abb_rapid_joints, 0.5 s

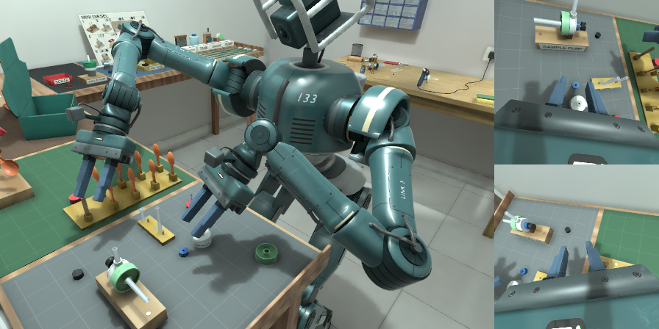R joints 123 42 -122 106 -100 40 47, 573 -131 110, 63 31 -71, 44 -90 -1, 34. L joints 65 31 -57 126 -136 96 61, 469 56 81, 64 -25 -73, -28 -96 8, 36. Torso joints 243. Base. Camera 755 437 489, -65 -57 -51, -67 74 3
T_ROB_R: MoveAbsJ [123.5,42.1,-121.9,106.3,-99.8,39.7,46.7], vmax, fine, tool0;
T_ROB_R: g_MoveTo 33.9;
T_ROB_L: MoveAbsJ [65.4,30.5,-56.5,126.1,-135.8,95.9,61.3], vmax, fine, tool0;
T_ROB_L: g_MoveTo 35.5;
Set_torso [242.8];
Set_base [0.0,0.0,0.0];

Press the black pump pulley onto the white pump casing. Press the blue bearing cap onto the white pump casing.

T_ROB_R: MoveAbsJ [112.4,23.7,-119.9,83.2,-88.4,43.0,37.8], vmax, fine, tool0;
T_ROB_L: MoveAbsJ [70.8,24.0,-68.4,120.7,-139.0,103.1,74.8], vmax, fine, tool0;
Set_torso [244.2];
Set_base [-0.1,0.1,0.0];
